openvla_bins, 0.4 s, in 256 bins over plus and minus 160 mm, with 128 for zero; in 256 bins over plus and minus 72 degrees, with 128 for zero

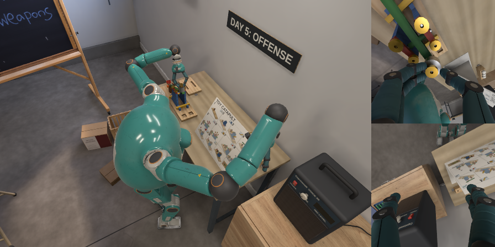R 307 122 925, 0 66 75, -9 -75 66, 126, tips 0 -75 146, 12 74 147, -12 74 147. L -31 -273 1550, 16 89 43, 96 -4 -28, 25, tips 0 22 145, 12 -20 146, -12 -20 146. Base. Camera 1204, -1 -66 -75

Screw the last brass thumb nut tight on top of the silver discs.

128 128 128 128 128 128 255 128 128 128 128 128 128 128 128 128 128 127 130 111 50 90 51 128 128 128 128 128 128 128 127 128 128 128 128
